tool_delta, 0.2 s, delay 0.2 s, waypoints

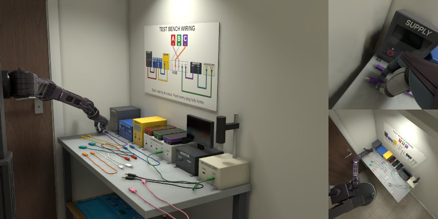R -349 504 2001, -16 95 27, 86 0 51, 0, tips 11 30 104, 15 48 106, 6 37 54, -8 34 49, -18 34 44. Base. Camera 523, 0 19 98, 100 0 0

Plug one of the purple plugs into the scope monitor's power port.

R504477440499500501500t503510497i500489496m500501498r499502499l500500500 B500500500
